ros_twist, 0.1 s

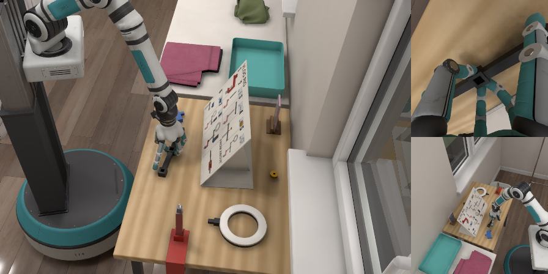R 460 -329 819, 8 -4 -100, 89 -44 9, 22, tips 0 -21 145, 102 -33 139, 8 17 144, -7 17 144, -101 -33 139. Base. Camera 316 -1422 2045, 17 67 -72, 98 -20 4

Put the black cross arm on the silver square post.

twist: {linear: {x: 0.001, y: 0.003, z: 0.007}, angular: {x: 0.00, y: 0.00, z: 0.00}}
gripper: {position: 0.007}
thumb: {thumb_x: 0.000, thumb_y: 0.000, thumb_z: 0.000}
index: {index_x: 0.000, index_y: 0.000, index_z: 0.000}
middle: {middle_x: 0.009, middle_y: -0.003, middle_z: -0.003}
ring: {ring_x: 0.000, ring_y: 0.000, ring_z: 0.000}
little: {little_x: 0.000, little_y: 0.000, little_z: 0.000}
cmd_vel: {linear: {x: 0.000, y: 0.000}, angular: {z: 0.00}}
